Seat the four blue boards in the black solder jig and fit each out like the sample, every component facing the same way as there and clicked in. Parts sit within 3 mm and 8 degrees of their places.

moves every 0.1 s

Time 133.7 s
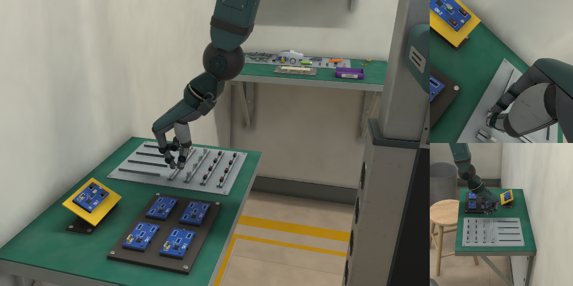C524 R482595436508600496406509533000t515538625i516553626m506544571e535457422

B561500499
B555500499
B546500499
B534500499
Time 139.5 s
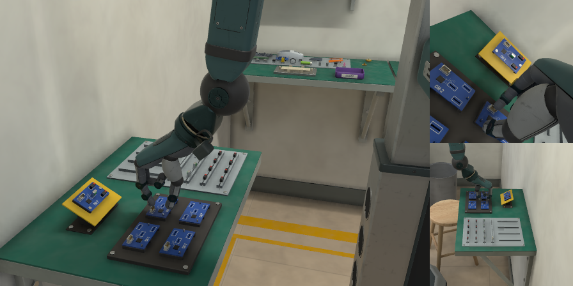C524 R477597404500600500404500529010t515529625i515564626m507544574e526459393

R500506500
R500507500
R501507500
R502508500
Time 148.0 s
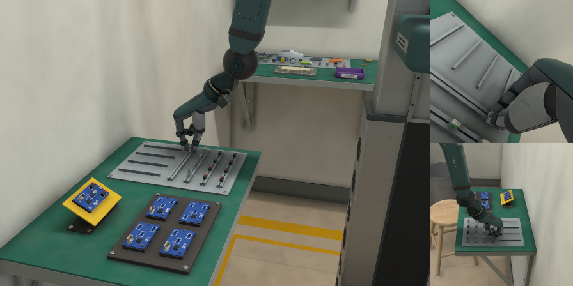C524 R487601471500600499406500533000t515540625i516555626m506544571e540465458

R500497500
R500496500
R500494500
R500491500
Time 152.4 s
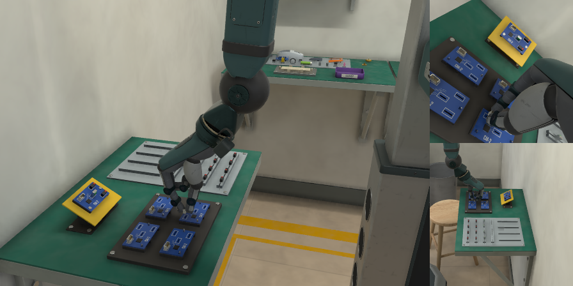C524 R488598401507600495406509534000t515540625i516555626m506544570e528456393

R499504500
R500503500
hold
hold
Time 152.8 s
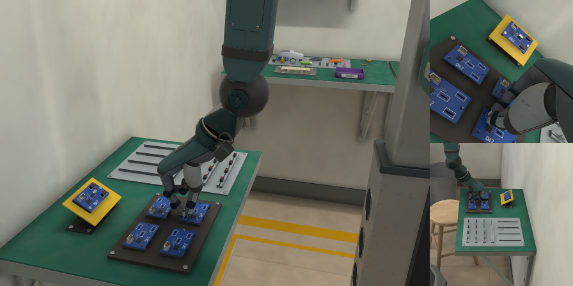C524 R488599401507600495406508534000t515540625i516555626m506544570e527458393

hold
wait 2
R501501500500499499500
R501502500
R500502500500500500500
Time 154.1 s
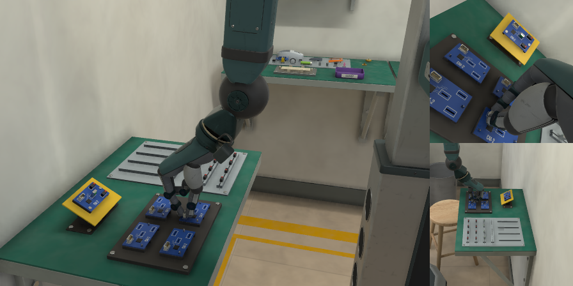C524 R488600401507600495406509534000t515540625i516556626m506544570e526458393

Rt500498500i500502500
R500501500t500496500i500504499
Rt500489500i499510499m500500501
Rt500488500i499507500m500500502
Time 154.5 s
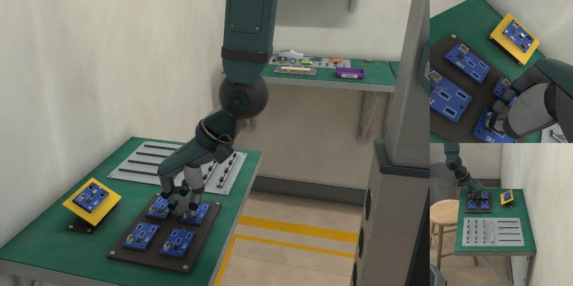C524 R488600401507600495406509534004t515534625i516562625m506544571e526458393

Rt500489499m500500502
Rm500500502
Rt500501500m500500502
hold
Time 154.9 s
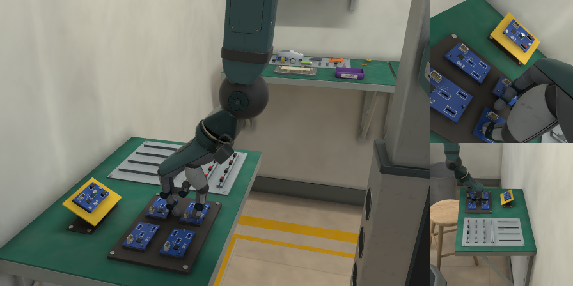C524 R488600401507600495406509534012t515527624i515564626m506544573e526458393

hold
Rt500502500
R500499500
R500498500
R501496500
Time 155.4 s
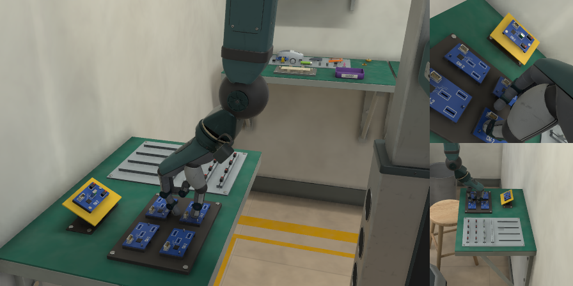C524 R488600401507600495406509534010t515529624i515564626m506544574e526458393

R501495500
R501494499502498502500
R502494498505495506500
R506496497505495507500
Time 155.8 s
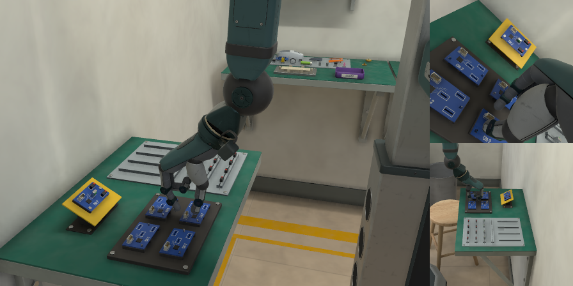C524 R489598401504600498405504531010t515529624i515564626m506544574e527457392

R512499496503497504500
R512500496
hold
hold
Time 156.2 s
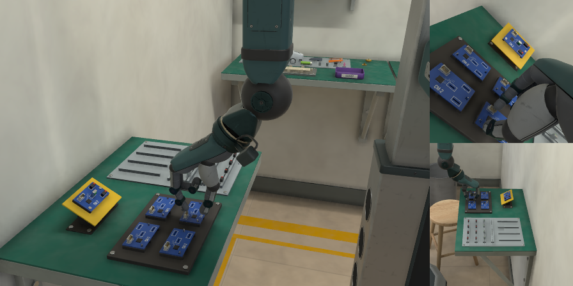C524 R492597399500600501404500529010t515529624i515564626m506544574e527457392

R500500500
hold
R500501500
R500504501
R500507501
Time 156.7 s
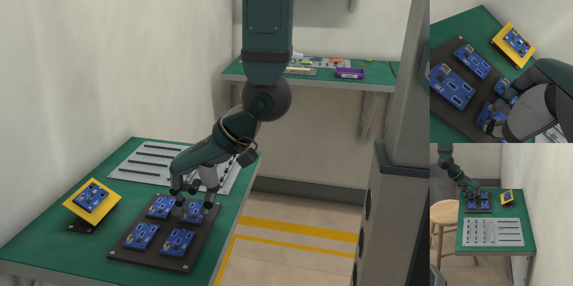C524 R492598400500600501404500529010t515529624i515564626m506544574e527457392

R501507501
R502507500
R502509500
R502509500i500501500
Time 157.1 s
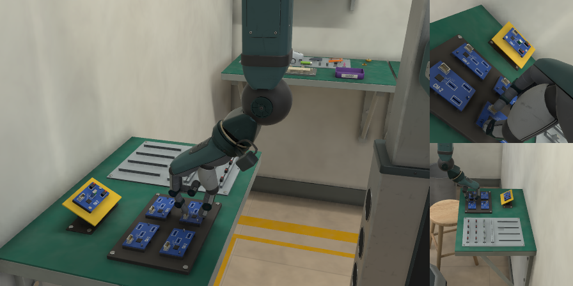C524 R492599400499600502404498529009t515529624i516562625m506544574e526459393

R503509499i500503501
R503509498i499503501
Ri499504501
Ri499504502
Ri499504502
Ri499505502
R502506499
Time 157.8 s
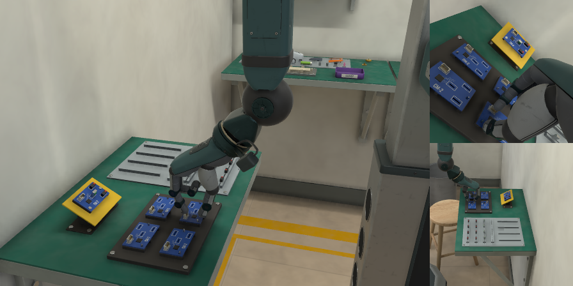C524 R492599400498600502404498529009t515530624i515562625m506544574e526459393

R502500499
R501495499i499505501
R500491500
R500487500i500499500
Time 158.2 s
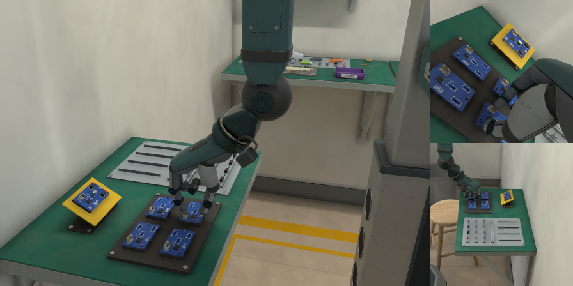C524 R492597399500600501404500529011t515530624i515567626m506544574e527456392

R500484500
R500487500i501497499
R500493500
hold
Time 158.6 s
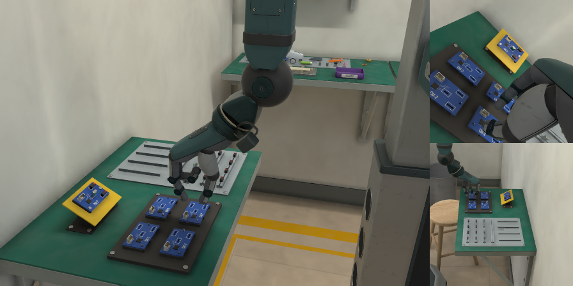C524 R492592399500600501404500529010t515530624i515564626m506544574e530452391

hold
hold
R498500499503493495500t500503499i500498499
R495501498507484489500t501516495i502486495m500500498
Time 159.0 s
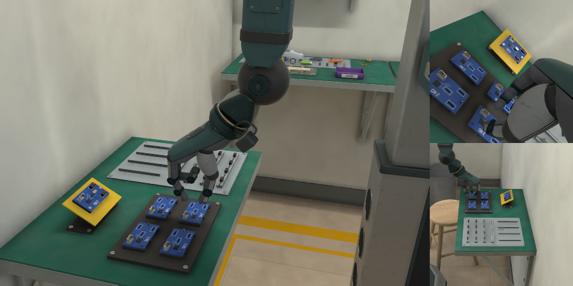C524 R492592399505600504403504522007t515531624i516562624m506544574e530451391

R491502496512471483500t500505499i500496499m500499500
R489502494514461478500t502516495i502486495m500500498
R488502493513455476500t503525488i504477488m500500497
R489502493511454476500t500498501i500503501m500500501
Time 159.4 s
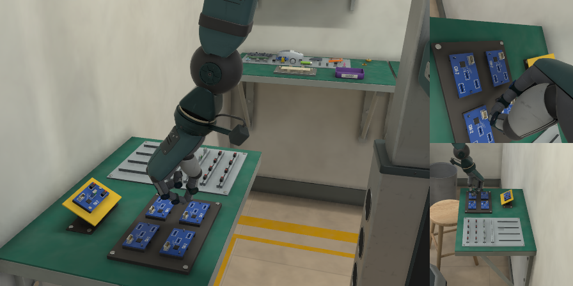C524 R489593399523593528407530478000t516543621i517552622m506544572e529451387

R491503493509452477500t499493502i498508503m500500499
R491503494506452478500t499490503i498509504m500500502
R492503495503452479500m500500502
R492502495500452479500m500500502
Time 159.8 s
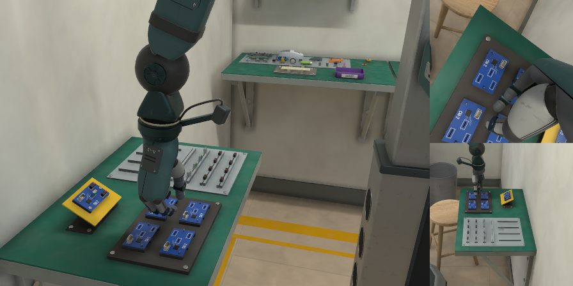C524 R484593397520581555463559428004t515533624i516561626m506544574e525456383

R493501496497452480500
R493501497494453480500
R493501498491454481500
R493501499487455481500
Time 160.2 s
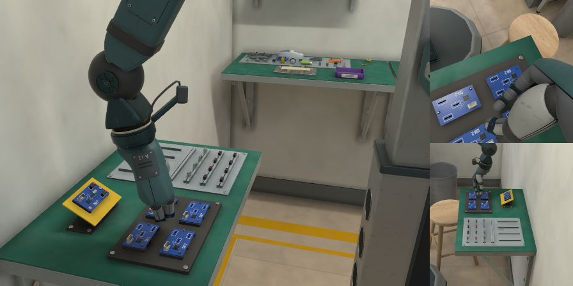C524 R481594396504583556533551421005t515532624i516561626m506544574e520465381

R493501500484456481500
R492501500481458482500
R491501500478460483500
R491500499476463484500
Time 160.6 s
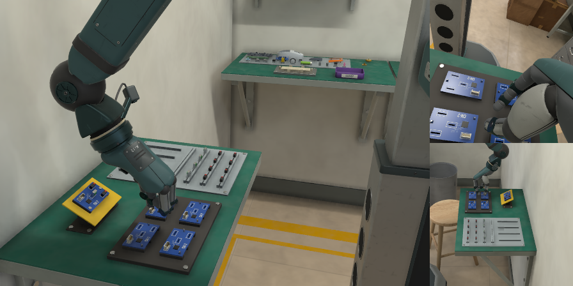C524 R477594396500594534579521443005t515532624i516561626m506544574e516479382

R493500499479472487500
R495501499485481491500
R497501499492491496500
R499500499497497499500
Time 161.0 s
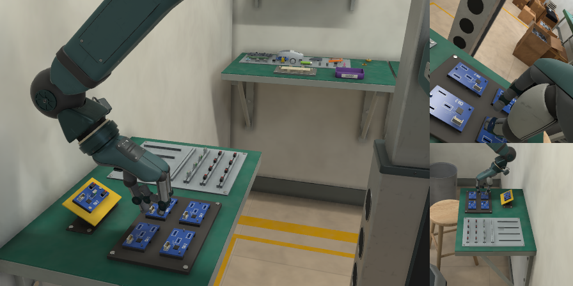C524 R475595395506599512595498467005t515532624i516561626m506544574e514490383

hold
hold
B499500500
B492500500
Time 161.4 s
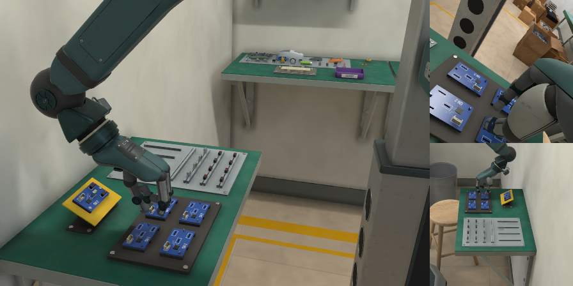C524 R475595395506599512595498468005t515532624i516561626m506544574e514490383

R500500500500500500500 B478500500
B463500500
B451500500
B443500500
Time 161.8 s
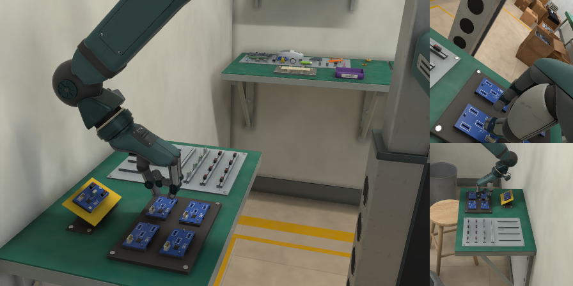C524 R479595410506599512595498468005t515532624i516561626m506544574e517491396

B440500500
B442500500
B449500499
B460500499
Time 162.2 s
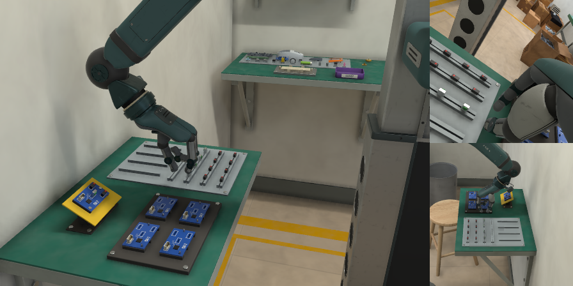C524 R485595431506599512595498468005t515532624i516561626m506544574e523491419

B475500500
B490500500
hold
hold
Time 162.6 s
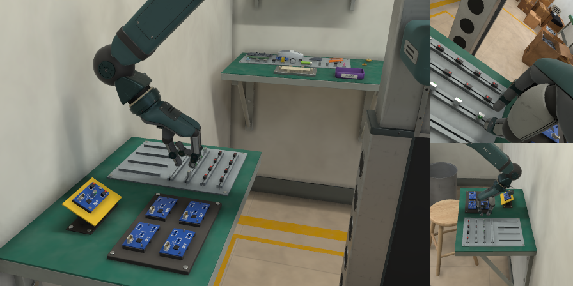C524 R486595437506599512595498468005t515532624i516561626m506544574e525491426

hold
hold
R504506505499500500500
R506512509498500501500
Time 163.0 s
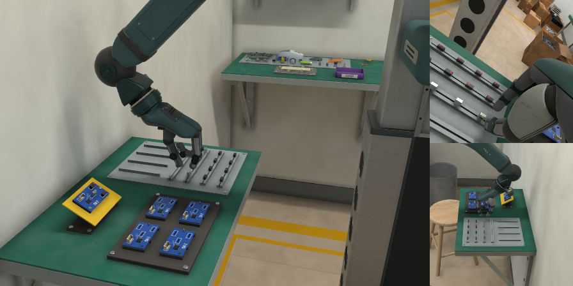C524 R487596438506599511595498468005t515532624i516561626m506544574e525491426

R505514508
R502511503
R500508499
R500506499
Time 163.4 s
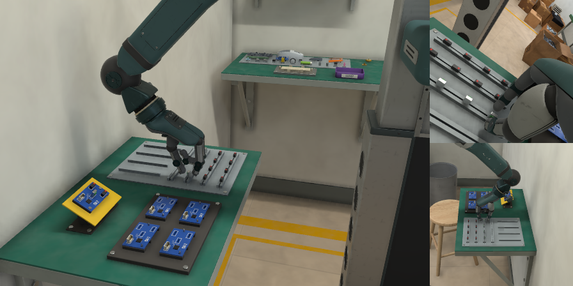C524 R488601440505599510595498468005t515532624i516561626m506544574e525494427

hold
hold
hold
Rt500504500i500495500
hold
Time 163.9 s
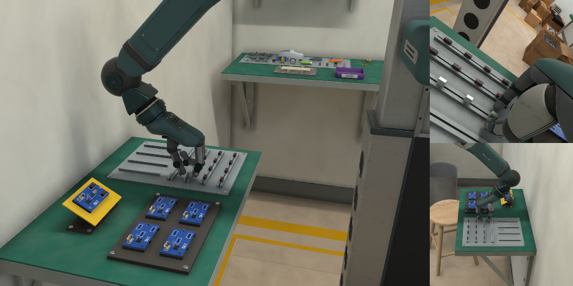C524 R488601440505599510595498468005t515533624i516561626m506544574e525494427

Rt500504500i500494500
Rt500504500i501494499
Rt500504500i501494499
Rt500501500i500497499
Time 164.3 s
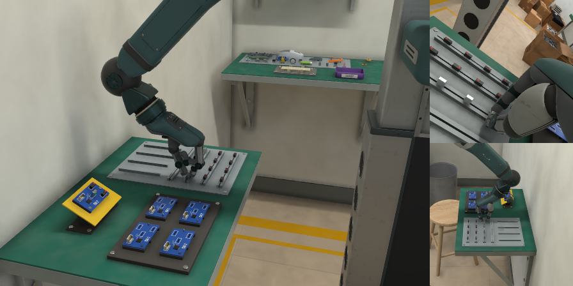C524 R488601440505599510595498468000t515537625i516555626m506544574e525494427

Rm500500499
Rm500500498
hold
Rt501502499
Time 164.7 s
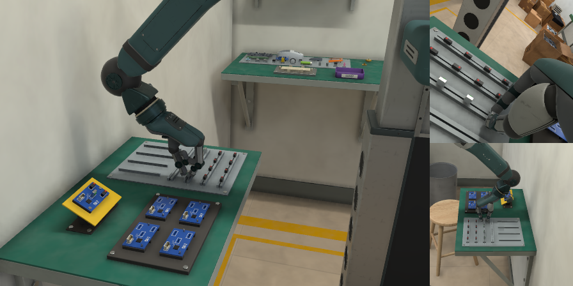C524 R488601440505599510595498468000t515536625i516554626m506544572e525494427

hold
hold
R500499500
R500498500
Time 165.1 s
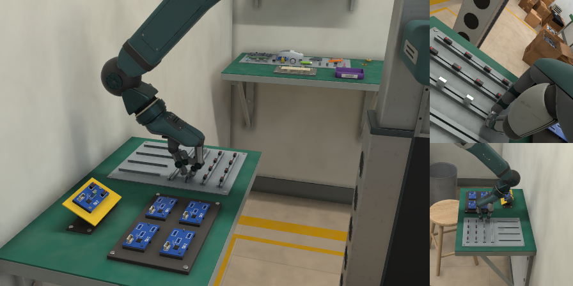C524 R488601440505599510595498468000t515536624i516554626m506544572e525494427

R500497500
R500496500
R500493500
R500490500
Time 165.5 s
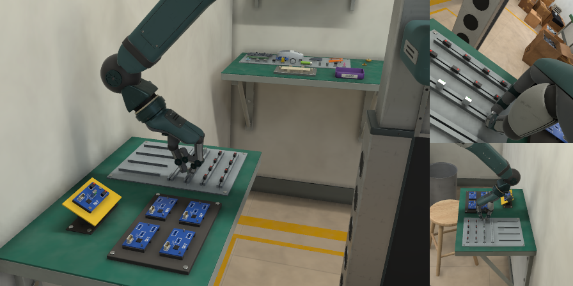C524 R488599440505599510595498468000t515536624i516554626m506544572e525493427

R500487500
R500486500501501500500
R500490499506506502500
R500496497512513506500
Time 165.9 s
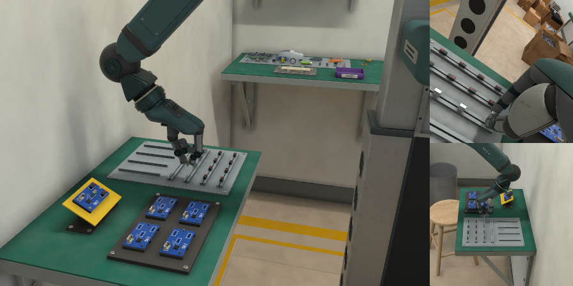C524 R488594440504599513593501464000t515536624i516554626m506544572e526487427

R500500495519524511500
R499501493524533515500
R498501492524539517500
R498501493521543518500
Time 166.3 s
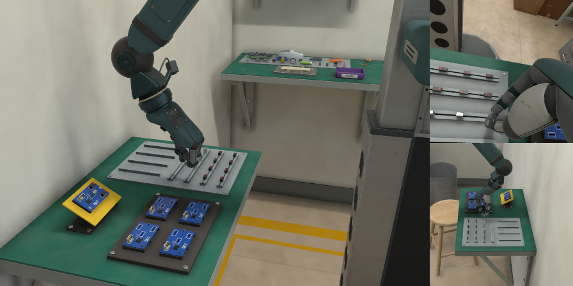C524 R487594438498590543567533434000t515536624i516554626m506544572e527476423

R498501496517545518500
R497501497514546519500
R497501497510547520500
R496500497507548520500
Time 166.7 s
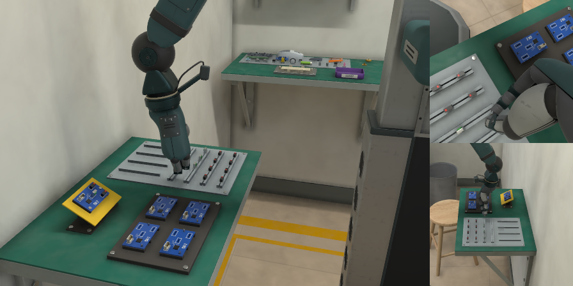C524 R486595436511580559503559419000t515536624i516554626m506544572e530466422

R496500498503549521500
R496499498500550521500
R497499498496550522500
R498499498493549523500
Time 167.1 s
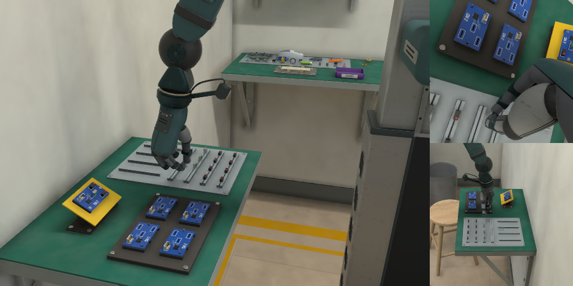C524 R485595435525585546434550444000t515536624i516554626m506544572e534459423

R498499499489548523500
R499499500486547524500
R500499499483546525500
R501499500481543524500
